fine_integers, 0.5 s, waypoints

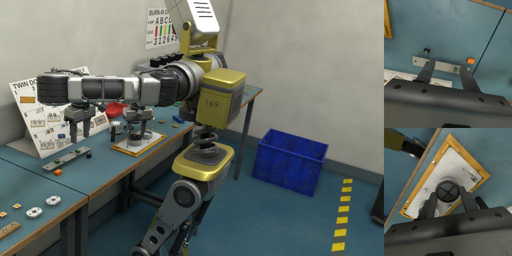R 312 -88 54, 1 0 -100, 64 77 1, 50. L 380 186 122, 1 0 -100, 2 100 0, 54. Base. Camera -421 1150 713, 33 -86 -38, -90 -41 13
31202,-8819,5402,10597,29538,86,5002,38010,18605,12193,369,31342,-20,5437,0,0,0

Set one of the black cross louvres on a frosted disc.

31191,-8823,4759,10698,29549,24,4003,38035,18621,12177,355,31197,-28,5437,47,-21,3
